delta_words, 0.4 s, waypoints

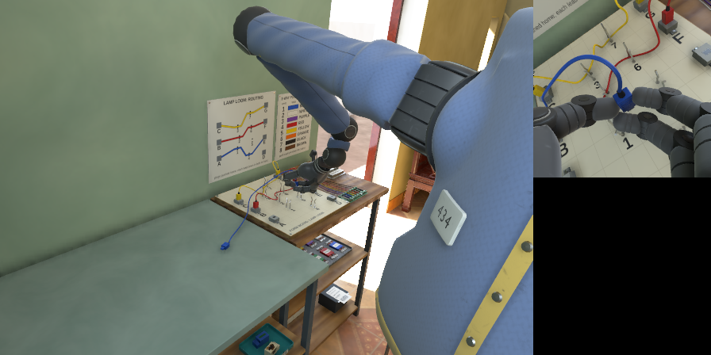R 136 587 1287, -40 70 59, 91 34 23, 2, tips 0 -14 159, 15 19 160, -15 1 157. Base. Camera 684, 2 40 92, 100 -5 0

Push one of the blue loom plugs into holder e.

R right 58 down 20 away 86 tipaway 6 tipleft 1 close 2t500508495i500492498m500499499 B500500500
